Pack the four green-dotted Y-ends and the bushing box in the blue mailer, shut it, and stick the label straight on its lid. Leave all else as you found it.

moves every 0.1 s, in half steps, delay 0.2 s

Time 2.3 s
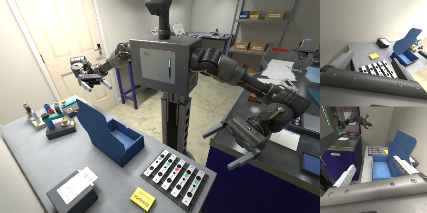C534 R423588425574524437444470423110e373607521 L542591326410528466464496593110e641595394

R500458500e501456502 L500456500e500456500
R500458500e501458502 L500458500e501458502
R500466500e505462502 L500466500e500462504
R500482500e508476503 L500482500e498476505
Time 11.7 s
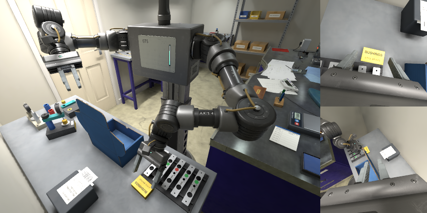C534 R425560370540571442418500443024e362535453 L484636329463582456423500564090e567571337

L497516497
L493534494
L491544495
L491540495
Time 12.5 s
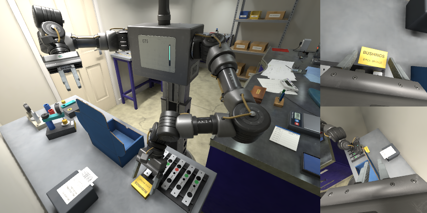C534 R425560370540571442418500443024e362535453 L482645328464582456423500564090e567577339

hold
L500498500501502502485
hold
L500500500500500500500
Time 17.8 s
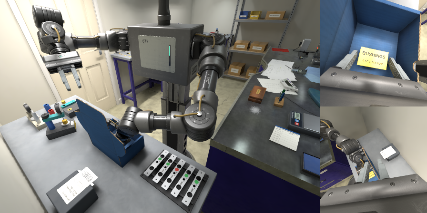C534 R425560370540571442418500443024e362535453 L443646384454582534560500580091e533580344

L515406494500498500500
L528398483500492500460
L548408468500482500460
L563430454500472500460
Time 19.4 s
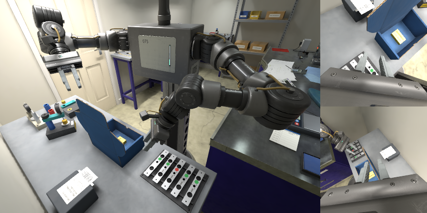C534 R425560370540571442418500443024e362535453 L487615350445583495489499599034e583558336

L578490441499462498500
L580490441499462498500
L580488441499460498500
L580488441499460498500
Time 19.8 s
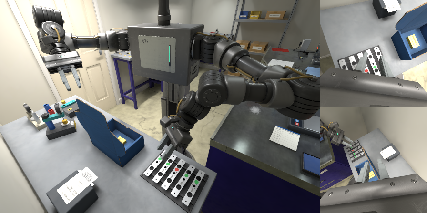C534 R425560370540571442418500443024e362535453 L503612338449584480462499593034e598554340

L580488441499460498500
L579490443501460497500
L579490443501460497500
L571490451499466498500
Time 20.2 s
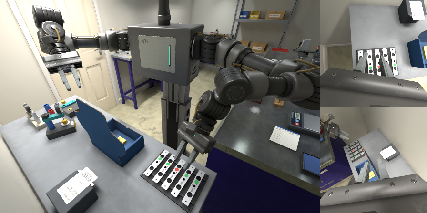C534 R425560370540571442418500443024e362535453 L519610326457584467438499579034e610551346

L556492461499474498500
L535496475500484500500
L515498490500492500500
hold
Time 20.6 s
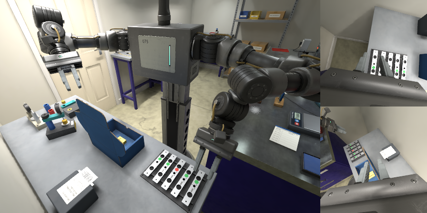C534 R425560370540571442418500443024e362535453 L534608316467585458421500562034e617548350

hold
hold
L500500500
B500500505
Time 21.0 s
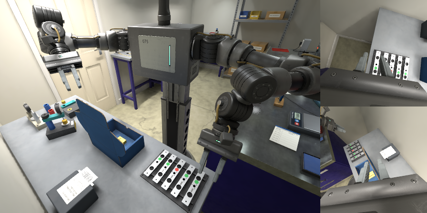C534 R425560370540571442418500443024e362535453 L536608315468585457419500559034e618548351

B500500514
B500500526
R504500499 B500500537
L504500500 B500500546
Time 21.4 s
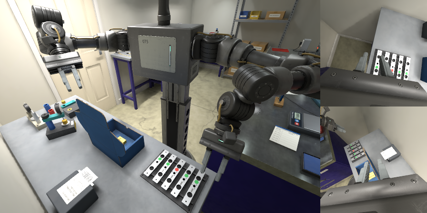C534 R427560368542571443419500441024e363535451 L539608315470585457418500557034e619548353

L506500500 B500500555
R502500499 B500500563
B500500570
L501500502 B500500576
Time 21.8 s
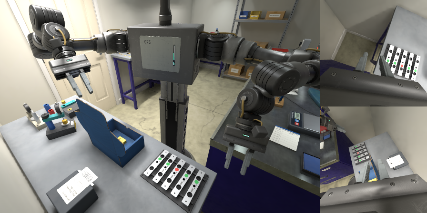C534 R443560357549571449428500431024e367535432 L561608320476585453411500545034e634548367

R503498501 B500500581
L503500501500498500500 B500500584
R503498501 B500500586
B500500587
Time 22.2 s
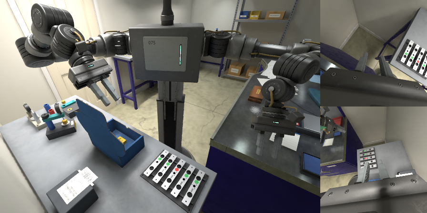C534 R471560344559571461444500417024e379535402 L594608335487585449403500525034e654548395

B500500586
B500500581
B500500578
R498500501 B500500573
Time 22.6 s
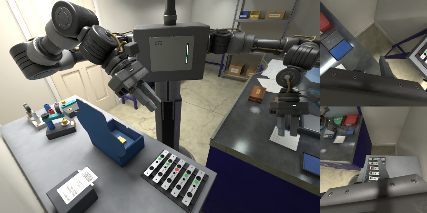C534 R504560338567571476466500406024e401535372 L626608358500585447400500500034e669548431

B500500567
B500500559
L497498499 B500500551
B500500542
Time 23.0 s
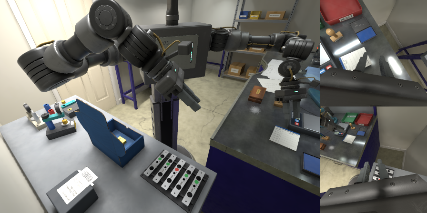C534 R532560339570571490486500401024e425535351 L647608383510585448402500480034e675548465

R496500500 L497498497 B500500532
L497500497 B500500520
R495500498 L497500497500502500500 B500500509
R495500498 B495500502
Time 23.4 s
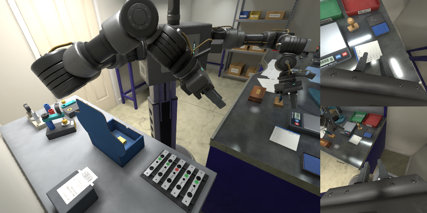C534 R547560342571571498497500400024e441535341 L656608399516585449405500469034e675548485

B484500500
B469500500
B456500500
B446500500
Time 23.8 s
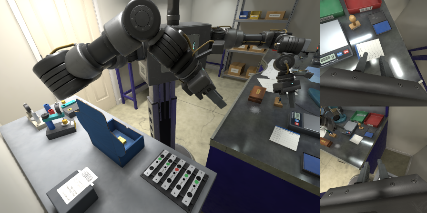C534 R547561343571571499498501400024e442535342 L656609401516585450405500469034e674548490

B438500500
B434500500
B433500500
B436500500
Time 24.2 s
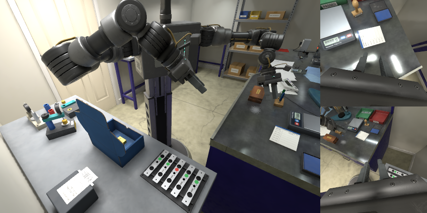C534 R537560366571571499498500400024e434535361 L646608424516585450405500469034e665548508

B441500500
B450500500
B462500500
B475500500
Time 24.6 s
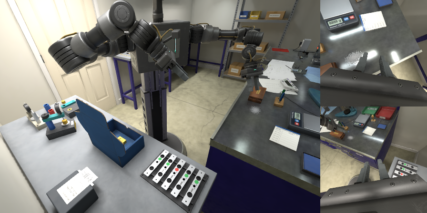C534 R527560387571571498498500400024e423535385 L636608445516585449405500469034e655548532

hold
B498500495
B501500486
B500500474
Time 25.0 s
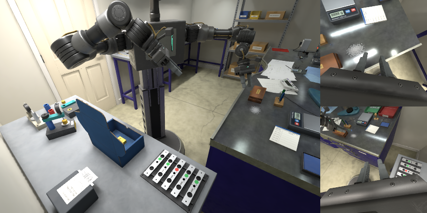C534 R522559398571570498498500400024e418535395 L631607456516585449405500469034e650548543

R494498502 L496496500 B500500464
B500500454
R494498500 L495498498 B500500446
B500500438
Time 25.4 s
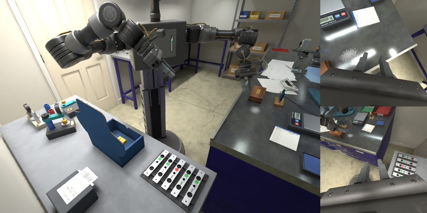C534 R513560395570571493490500400024e410535399 L626608444512585448403499476034e651548533

B500500430
R498500501 B500500425
L496498501 B500500420
B500500417
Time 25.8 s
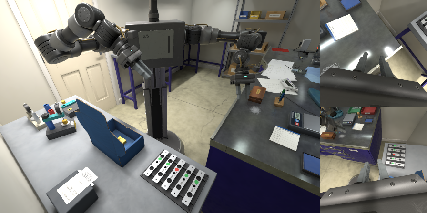C534 R488560393568571481472500404024e389535415 L608608420503585447400499494034e649548505

B500500414
B500500414
R500500500 B500500414
B500500418
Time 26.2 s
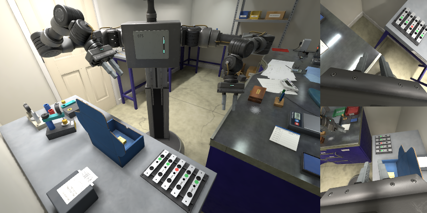C534 R455560397562571465451500413024e365535441 L578608395490585448402500518034e638548468

L501498502 B500500420
B500500425
B500500431
B500500438
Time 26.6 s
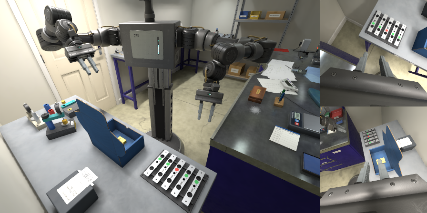C534 R425560409552571452432500427024e347535473 L544608378478585452408500540034e619548435

L503500501 B500500447
R504500499 B500500455
L504500500 B500500465
B500500476
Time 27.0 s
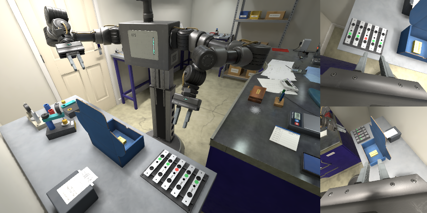C534 R407560420544571444421500438024e339535499 L520608372471585456416500554034e600548413

B500500486
R504498499 L504500500
hold
hold
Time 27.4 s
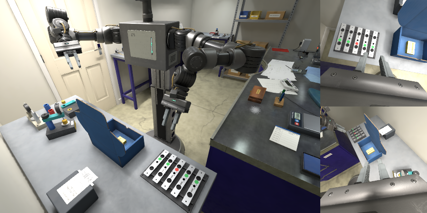C534 R399560427539571441417500445024e338535511 L508608370468585458420500560034e591548405

hold
hold
hold
R500522500e495506509 L492518490
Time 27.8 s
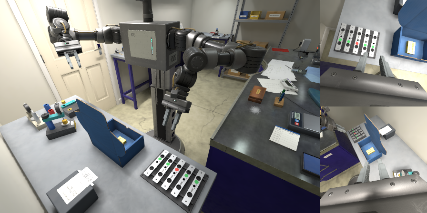C534 R399560426539571441417500445024e338535511 L509608370468585458420500560034e591548405

R500546500 L482538477
R500574500 L471560464
R499590498 L463570456
R497602499 L462576453
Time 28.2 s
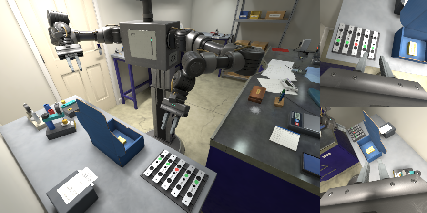C534 R399566427539571441417500445024e337537512 L507613367468585458420500560034e590550404

R497602499 L465574456
R499598503 L472560466
R501592502 L480542476
R501574502 L490520487498500501500
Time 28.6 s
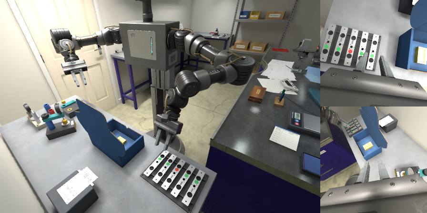C534 R399586426539571441417500445024e336550514 L499628358468585458420500560034e582558400

R501554502
R498526501 L500498500
hold
hold
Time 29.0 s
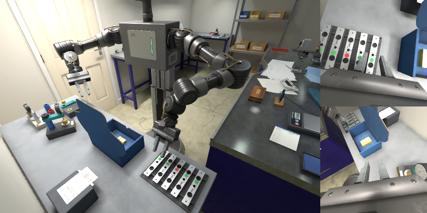C534 R399600426539571441417500444024e337560516 L497632355468585458420500560034e579561399

L500500500
hold
L497510499
L495526493
L492542490
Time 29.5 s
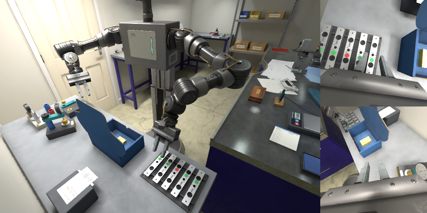C534 R399600426539571441417500445024e337561517 L497632355468585458420500560034e579561399

R502500499 L491548488
L491544488
L494536490
L493524494
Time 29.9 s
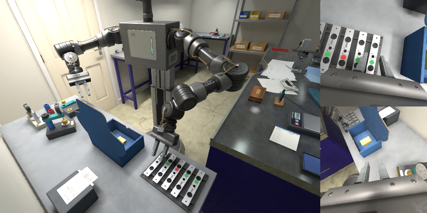C534 R399600426539571441417500445024e337561516 L496639354468585458420500560034e577565399

L497512499
hold
hold
L500500500499500498480
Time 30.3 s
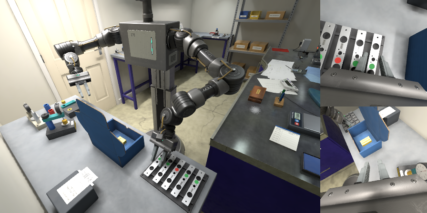C534 R399600426539571441417500445024e337561516 L495645352468585458420500560034e575568399

L500500500
hold
hold
L499488503500506500500
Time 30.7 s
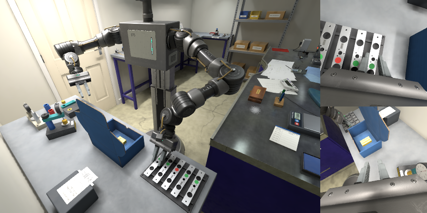C534 R399600426539571441417500445024e337561516 L495645352468585458420501560025e575568399

L498470507500514500500
L495448510501524502500
L491432516501534502500
L486430518500538500500
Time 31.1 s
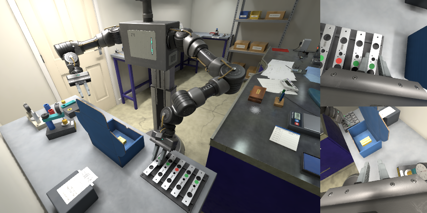C534 R399600426539571441417500445024e337561516 L495642353467585459423501564025e576567399

L478436521500540500500e507464495
L473450524500540500500e494470491
L465460525500540500500
L459470527500540500500
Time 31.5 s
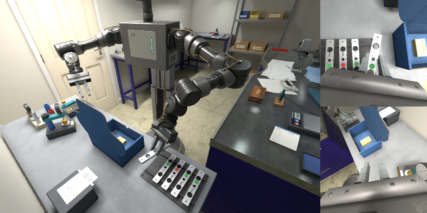C534 R399600426539571441417500445024e337561516 L492629356457585468441500581025e579560399

L453478529500540500500
L450486531500540500500
L444494533500540500500
L440498534502540499500
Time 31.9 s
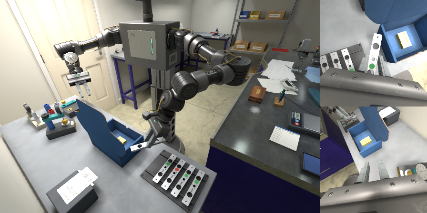C534 R399600426539571441417500445024e337561516 L485623361451585480463501593025e576557397

L440500534502540499500
L440502532500540500500
L440504534500540500500
L440502534500540500500
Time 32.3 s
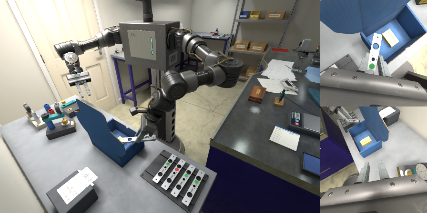C534 R399600426539571441417500445024e337561516 L474622367448585495490500600025e566557393

L440502534500540500500
L442502533500538500500
L442502533500538500500
L443502535500540500500
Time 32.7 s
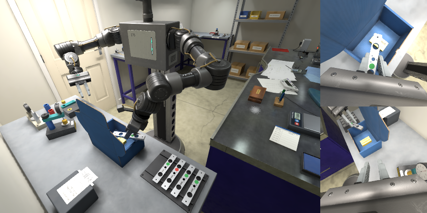C534 R399600426539571441417500445024e337561516 L460623375449585512522500597025e553557389

L442502533500540500500
L449502529500534500500
L462502524500526500500
L475500514500516500500
